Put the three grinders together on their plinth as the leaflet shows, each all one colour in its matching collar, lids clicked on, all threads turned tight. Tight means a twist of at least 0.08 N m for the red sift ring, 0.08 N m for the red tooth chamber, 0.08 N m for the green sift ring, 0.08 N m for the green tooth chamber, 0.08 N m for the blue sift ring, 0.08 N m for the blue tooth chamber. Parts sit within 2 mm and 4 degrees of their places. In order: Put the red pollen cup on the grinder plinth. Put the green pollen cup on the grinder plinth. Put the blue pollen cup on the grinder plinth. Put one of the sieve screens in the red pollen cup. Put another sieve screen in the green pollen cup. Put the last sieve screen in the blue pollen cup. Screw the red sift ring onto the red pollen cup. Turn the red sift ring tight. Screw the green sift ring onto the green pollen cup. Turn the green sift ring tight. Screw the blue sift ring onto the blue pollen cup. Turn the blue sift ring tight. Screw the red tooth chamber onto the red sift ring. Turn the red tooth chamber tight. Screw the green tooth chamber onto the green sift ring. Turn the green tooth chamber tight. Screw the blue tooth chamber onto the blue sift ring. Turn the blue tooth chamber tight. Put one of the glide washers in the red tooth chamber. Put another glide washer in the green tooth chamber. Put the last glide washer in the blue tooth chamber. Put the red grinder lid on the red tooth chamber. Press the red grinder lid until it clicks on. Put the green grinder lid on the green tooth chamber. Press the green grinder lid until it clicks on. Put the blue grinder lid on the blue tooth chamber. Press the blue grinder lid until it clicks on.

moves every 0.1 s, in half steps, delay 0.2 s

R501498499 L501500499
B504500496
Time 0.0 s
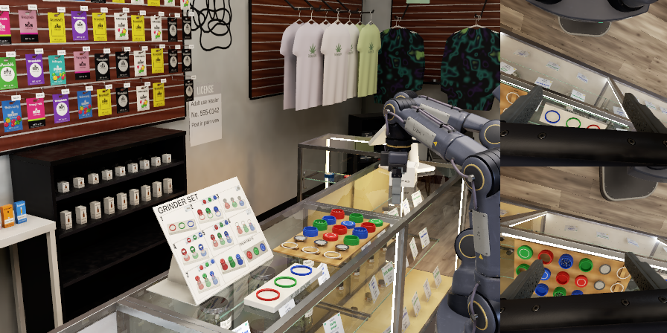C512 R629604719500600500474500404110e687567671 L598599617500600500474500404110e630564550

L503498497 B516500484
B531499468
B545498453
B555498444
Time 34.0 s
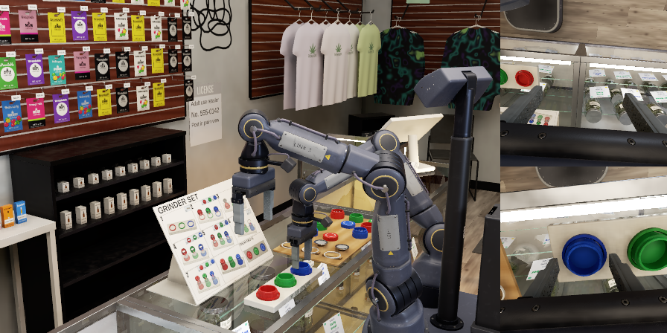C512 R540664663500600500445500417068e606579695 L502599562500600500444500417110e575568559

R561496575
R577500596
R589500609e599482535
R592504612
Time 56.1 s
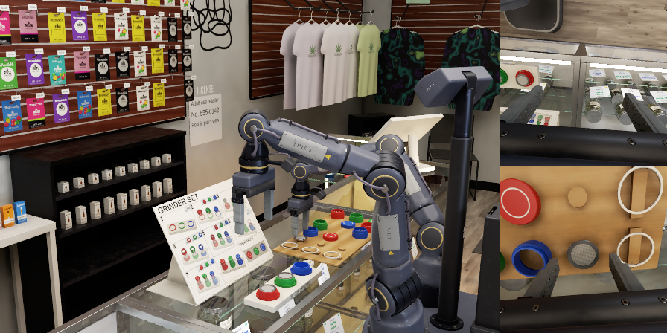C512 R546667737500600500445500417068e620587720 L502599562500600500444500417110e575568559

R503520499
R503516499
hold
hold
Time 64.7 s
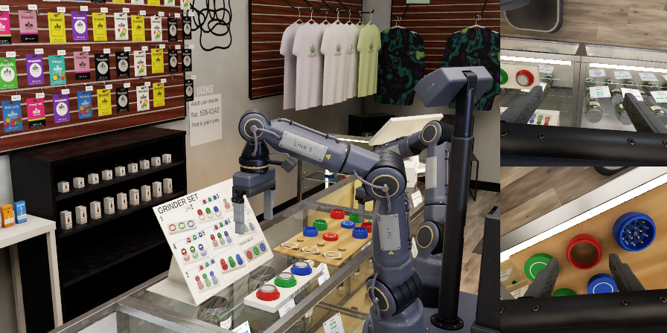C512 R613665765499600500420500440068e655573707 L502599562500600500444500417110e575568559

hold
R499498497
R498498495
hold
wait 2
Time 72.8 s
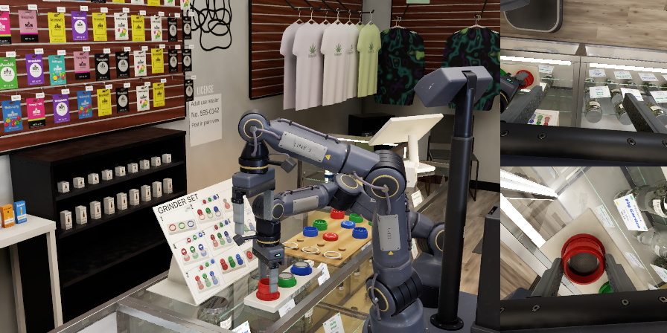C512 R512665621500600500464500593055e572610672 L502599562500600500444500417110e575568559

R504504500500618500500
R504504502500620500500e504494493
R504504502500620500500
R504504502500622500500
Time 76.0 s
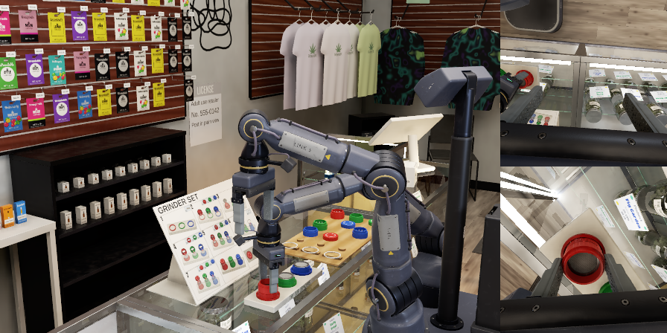C512 R512666621500600500462500592055e587593643 L502599562500600500444500417110e575568559

hold
R504500500500500500516
R504498500
hold
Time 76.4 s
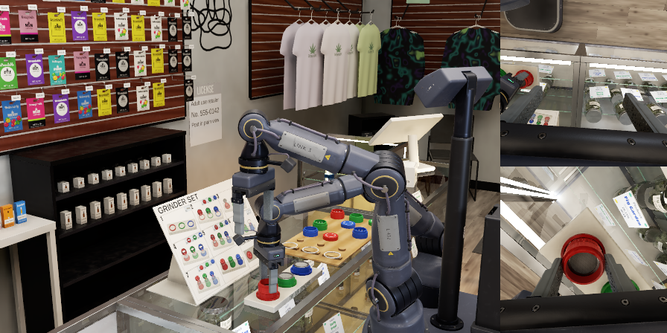C512 R512666621500600500464500593055e588594640 L502599562500600500444500417110e575568559

R504498500500496500500
R503498499500474500500
R502498501500448500500
R502498501500416500500
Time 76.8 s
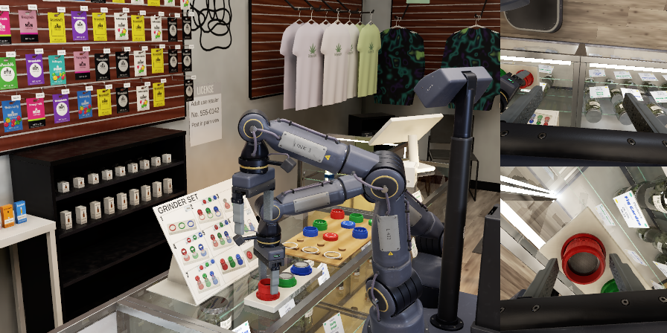C512 R512666621500600500462500592071e588594640 L502599562500600500444500417110e575568559

R504498502499394502500
R503498499499384502500
R504498502500380500500
R502498501500380500500
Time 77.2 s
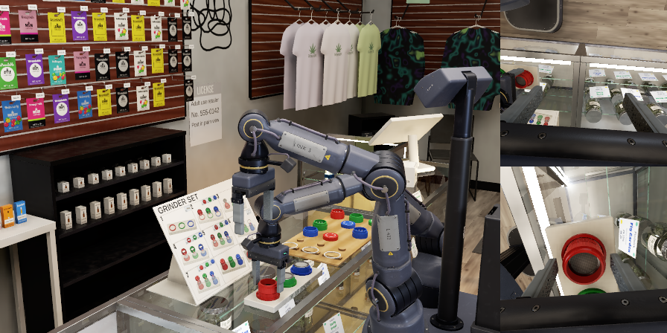C512 R512666621500600500415500553071e587593643 L502599562500600500444500417110e575568559

R502498501500380500500
R503498499500382500500
R504498500500380500500
R504498502500382500500
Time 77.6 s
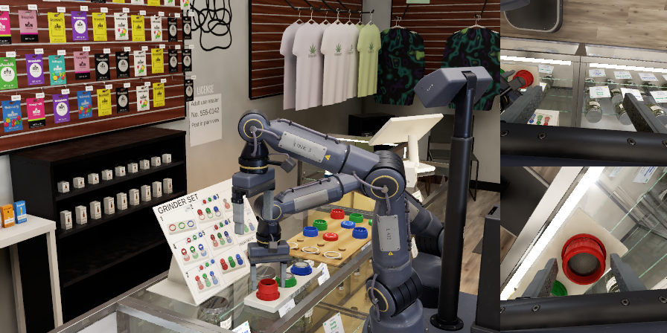C512 R512666621500600500404500471071e585593648 L502599562500600500444500417110e575568559

R504498502500382500500
R502498501500382500500
R502500501500380500500
R502500501500382500500
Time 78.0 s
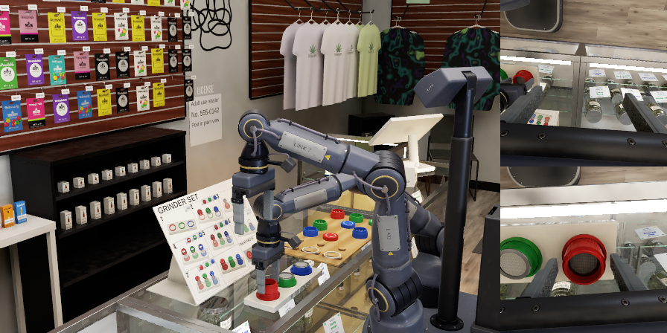C512 R512666621500600500459500409071e584594652 L502599562500600500444500417110e575568559

R504500500500382500500
R504498500500378500500
R504498500500380500500
R502498501500382500500
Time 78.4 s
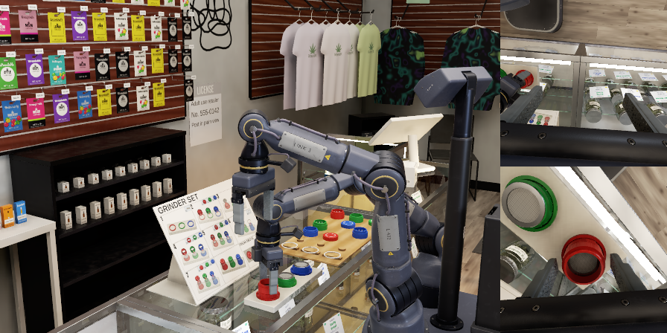C512 R512666621500600500541500409071e582595656 L502599562500600500444500417110e575568559

R502498501500380500500
R504500502500382500500
R504500500499380502500
R504500500499380502500
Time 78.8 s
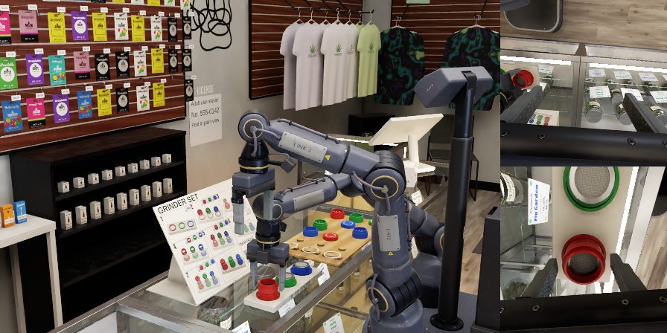C512 R512666621500600500595500470071e580597660 L502599562500600500444500417110e575568559

R503498499500382500500
R502498501500382500500
R502498501500380500500
R504498502500380500500
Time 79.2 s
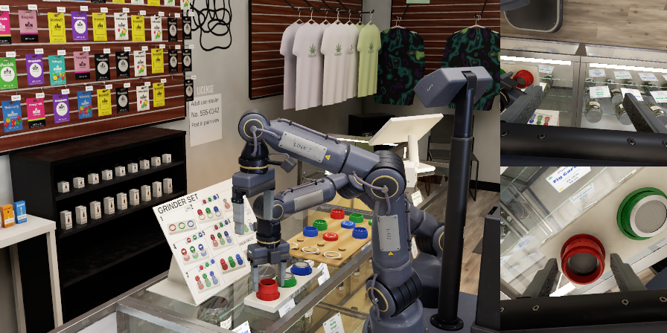C512 R512666621500600500586500552071e578599664 L502599562500600500444500417110e575568559

R504498500500380500500
R503498499499380502500
R502500501499384502500
R504500502500402500500
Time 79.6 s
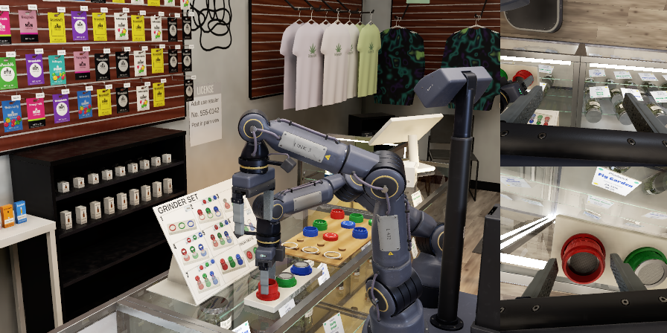C512 R512666621500600500518500598071e576601666 L502599562500600500444500417110e575568559

R504498500502428501500
R503498499500458500500
R502498501500484500500
hold
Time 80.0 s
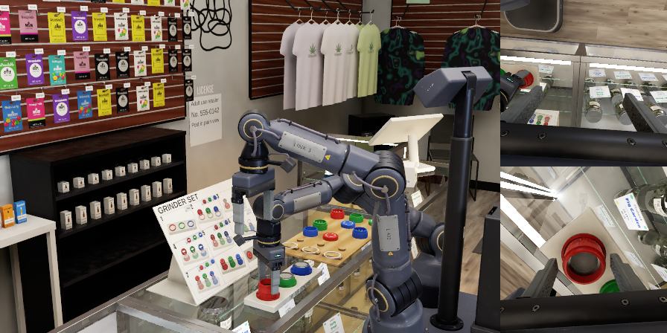C512 R512666621500600500456500590071e575603668 L502599562500600500444500417110e575568559

hold
R504498500500502500460
R504498500500500500460
R504498502500500500460
R502498501499500502460
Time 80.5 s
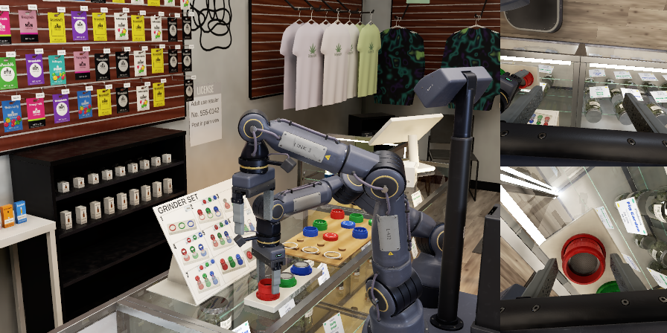C512 R512666621500600500454500589071e575604668 L502599562500600500444500417110e575568559

R502498501499500502460
R502498501500500500490
R502500501500500500490
R504502500500500500490
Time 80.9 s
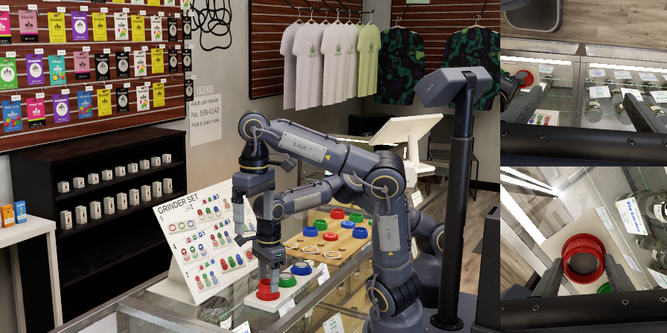C512 R512666621500600500453500588054e575603669 L502599562500600500444500417110e575568559

R504504500500504500500
R504506500500526500500
R504506500500554500500
R504506502500584500500
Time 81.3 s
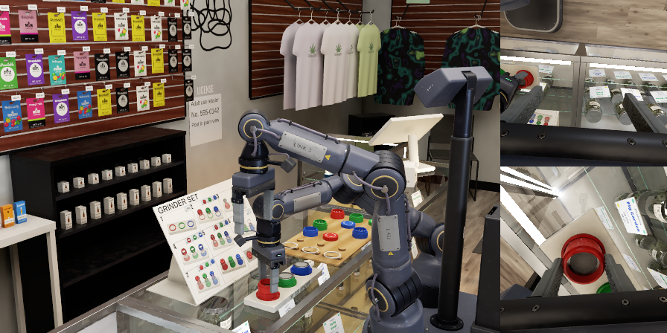C512 R512666621500600500454500589054e575604668 L502599562500600500444500417110e575568559

R504506502500606500500e503496495
R504506502500620500500
R504506502500622500500
R504506502500620500500
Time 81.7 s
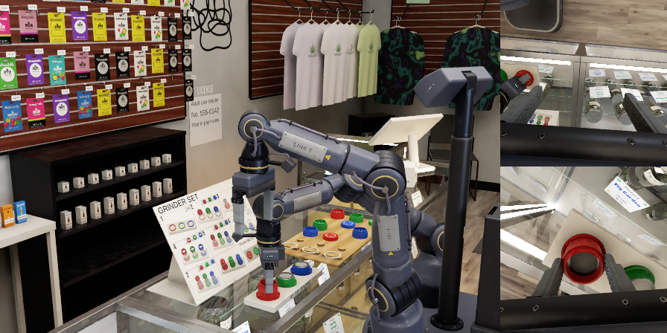C512 R512666621500600500505500600054e576602667 L502599562500600500444500417110e575568559

R504506502500622500500
R504506502500622500500
R504506502500622500500
R504506502500622500500
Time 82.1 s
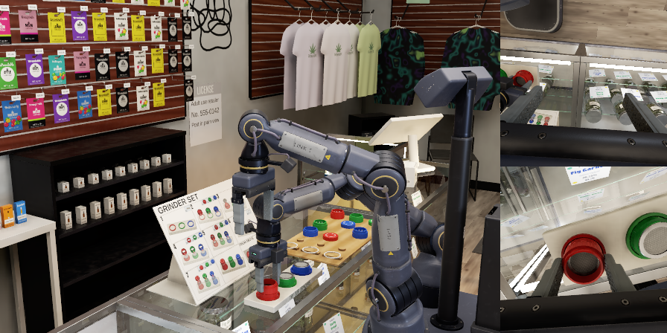C512 R512666621500600499578500562054e578600665 L502599562500600500444500417110e575568559

R504506502501622498500
R504506502501620498500
R505506503500622500500
R505506503500620500500
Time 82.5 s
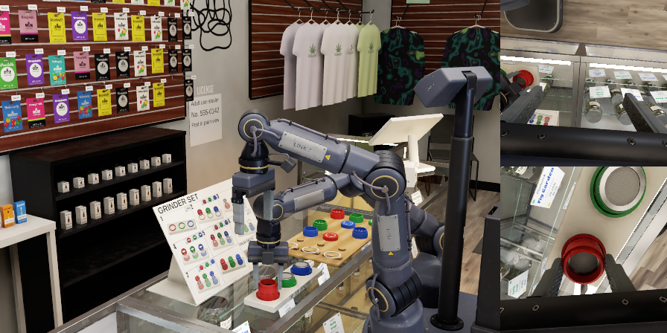C512 R512666621500600499598500483054e579597661 L502599562500600500444500417110e575568559

R506506501501620498500
R506506501501622498500
R506506501500622500500
R506506501500620500500
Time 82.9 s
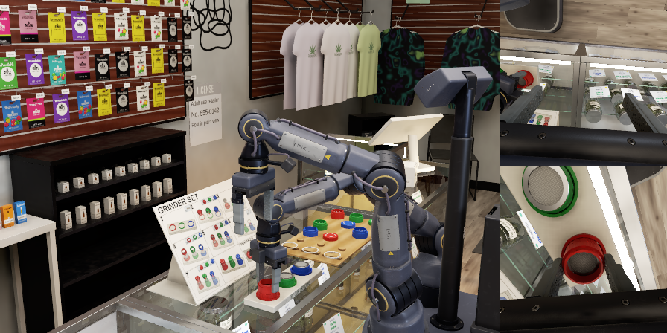C512 R512666621500600500552500415054e581595657 L502599562500600500444500417110e575568559

R506506501501622498500
R507506499499620497500
R505506498500622500500
R505506498500620500500
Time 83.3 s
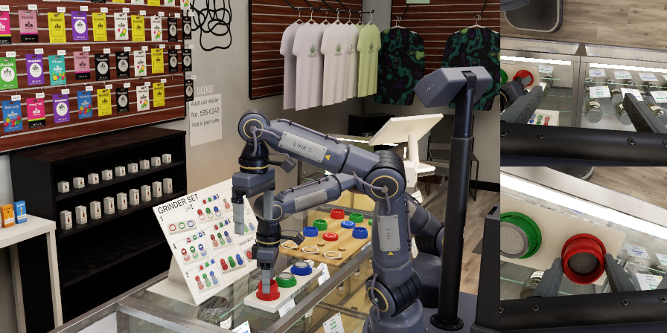C512 R512666621500600500470500404054e583594653 L502599562500600500444500417110e575568559

R505506498498620499500
R505508498498622499500
R505508498500620500500
R504510497500622500500
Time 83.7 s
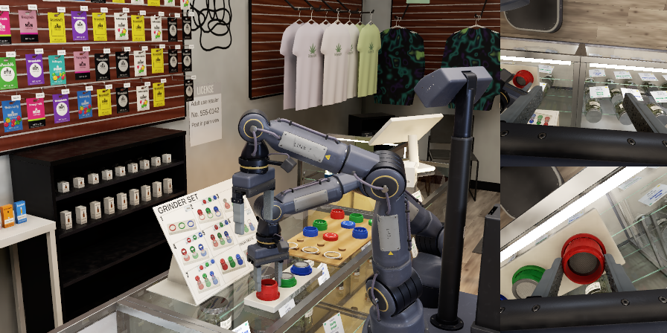C512 R512666622500600500408500460054e585593648 L502599562500600500444500417110e575568559

R504510497500622500500
R503512499500622500500
R503512499499618502500
R503512499499600502500
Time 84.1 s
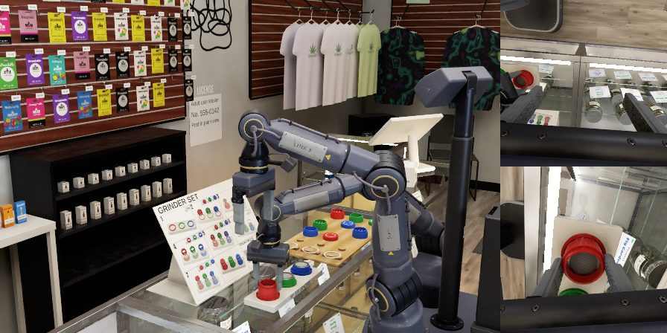C512 R512666621500600500409500542054e587594643 L502599562500600500444500417110e575568559

R503512499500578500500
R503512499500544500500
hold
hold
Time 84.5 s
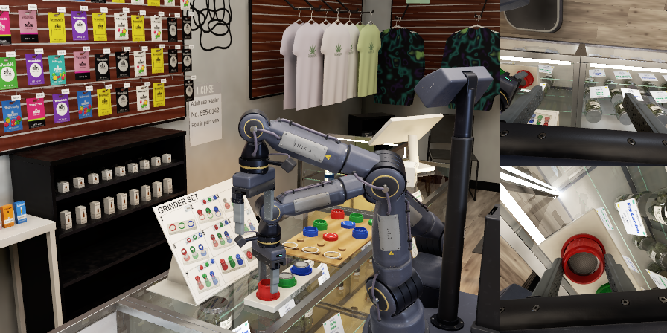C512 R512666621500600500457500590054e588594639 L502599562500600500444500417110e575568559

hold
R503506499500502500514
R503500499
hold
hold
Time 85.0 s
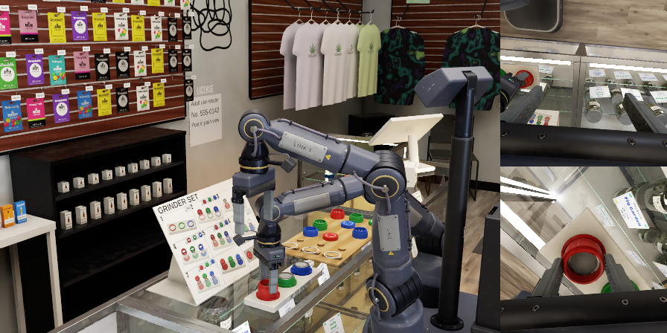C512 R512666621500600500463500593054e588594638 L502599562500600500444500417110e575568559

R504496502
R504496502
hold
hold
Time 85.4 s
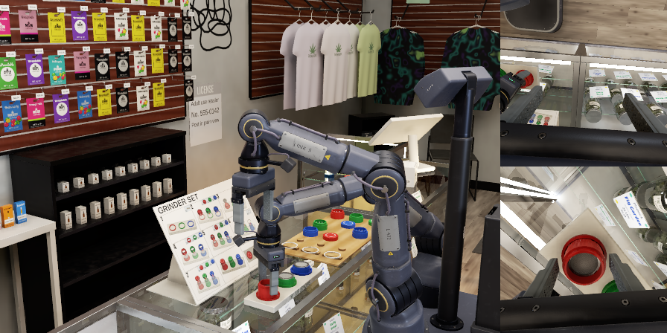C512 R512666621500600500464500593068e588594638 L502599562500600500444500417110e575568559

R504490502500492500500
R504478502500484500500
R504464502500474500500
R504458504500466500500
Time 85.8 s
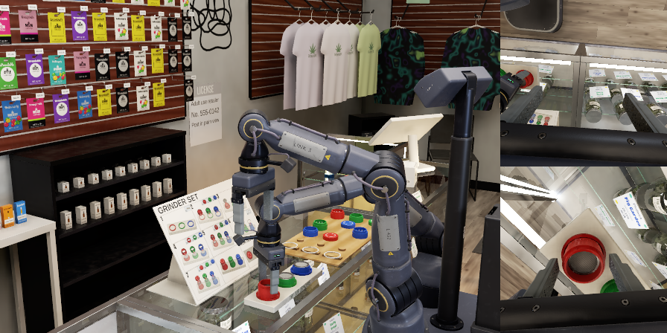C512 R512665621500600500461500592068e588594638 L502599562500600500444500417110e575568559

R516468521500462500500
R529484546500462500500
R547494581500462500500
R561498606500462500500
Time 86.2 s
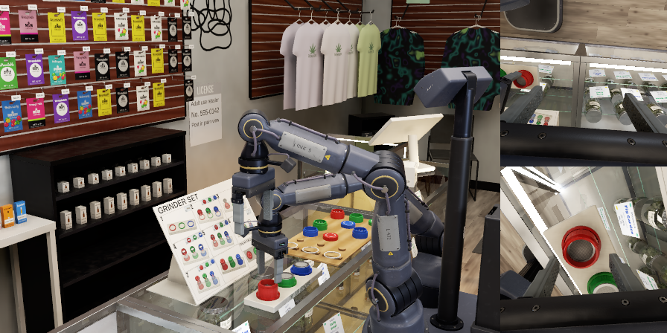C512 R514658624500600500440500580068e589592641 L502599562500600500444500417110e575568559

R571498622500462500500e558436582
R573498623500462500500e557444584
R570498624500462500500
R572500625500462500500
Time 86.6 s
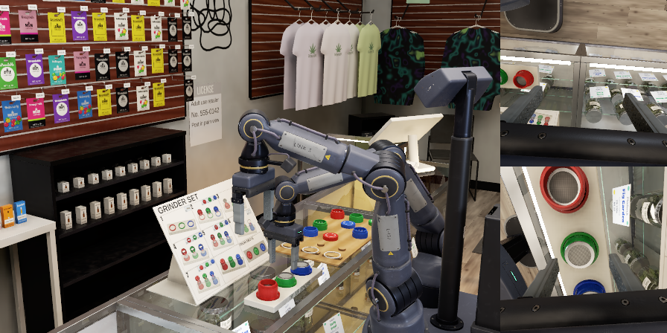C512 R526658646500600500421500561068e599579654 L502599562500600500444500417110e575568559

R571500622501462498500
R571498622501462498500
R572498625501462498500
R573498628500462500500
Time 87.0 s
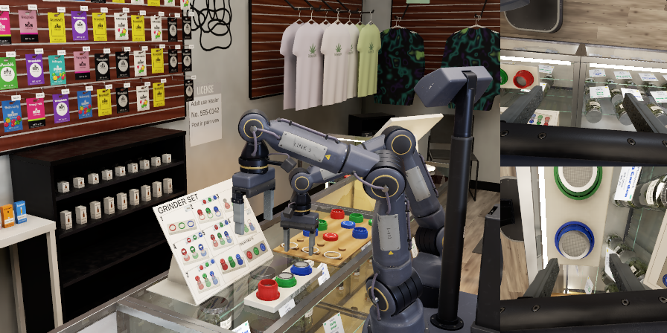C512 R540658671500600500407500537068e612571670 L502599562500600500444500417110e575568559

R572500625502462501500
R569500621502462501500
R571498622501462498500
R570498624501462498500
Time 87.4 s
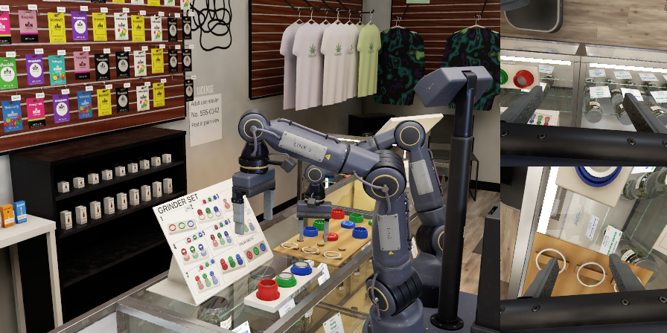C512 R554658697499600500401499511068e624568683 L502599562500600500444500417110e575568559

R572500625500462500500
R570500624500462500500
R570500624502460501500
R571502622503460499500
